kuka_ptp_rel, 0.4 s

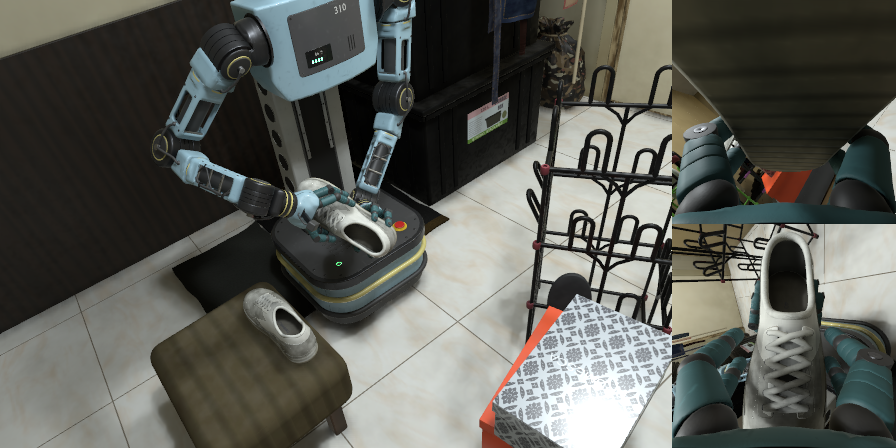R joints -31 39 6 122 84 -72 105, 304 -181 557, 9 76 -65, -11 -64 -76, 84, tips 19 -50 131, 19 50 131, -19 54 131, -19 -53 131. L joints 5 -6 -74 43 50 68 3, 360 -124 501, 86 -44 26, -11 -64 -76, 70, tips 19 49 131, 19 -37 131, -19 -39 132, -19 49 132. Torso joints 440. Camera 1122 -607 1260, -70 36 -62, 56 81 -17

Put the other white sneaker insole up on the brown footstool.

R: PTP_REL {A1 1.29, A2 -0.82, A3 -2.54, A4 -1.04, A5 -1.68, A6 1.06, A7 0.11}
R: GRIP(60.5)
R: SET_thumb({thumb_x 0.0, thumb_y 6.0, thumb_z 0.0})
R: SET_index({index_x 0.0, index_y -2.9, index_z -0.1})
R: SET_middle({middle_x 0.0, middle_y 3.7, middle_z -0.3})
R: SET_ring({ring_x 0.0, ring_y 1.2, ring_z -0.1})
L: GRIP(54.8)
L: SET_index({index_x 0.0, index_y -1.0, index_z 1.0})
